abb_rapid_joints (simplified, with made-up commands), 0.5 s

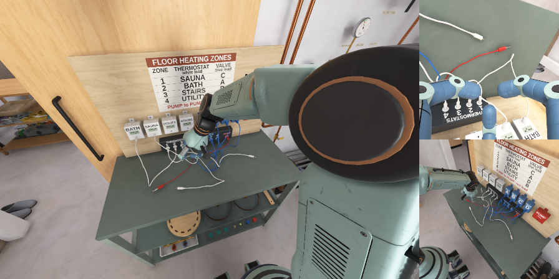R joints -8 9 106 29 49 -81, 462 165 241, 14 41 -90, 29 85 44, 25, tips 0 -20 132, 18 9 132, -18 11 133. Torso joints 277. Base. Camera 53 186 685, 72 -21 -66, -28 -96 0
MoveAbsJ [-8.3,8.9,105.6,29.3,49.3,-80.5], v10, fine, tool0;
g_MoveTo 25.1;
Set_thumb [0.0,-19.8,132.4];
Set_index [18.4,9.0,132.3];
Set_middle [-18.4,10.8,133.2];
Set_torso [276.9];
Set_base [0.0,0.0,0.0];

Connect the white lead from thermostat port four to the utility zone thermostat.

MoveAbsJ [-12.6,19.4,111.9,38.9,33.7,-90.6], v300, fine, tool0;
g_MoveTo 27.8;
Set_thumb [0.0,-22.2,133.0];
Set_index [18.7,10.6,133.2];
Set_middle [-18.9,11.1,132.8];
Set_base [-0.2,0.0,0.0];
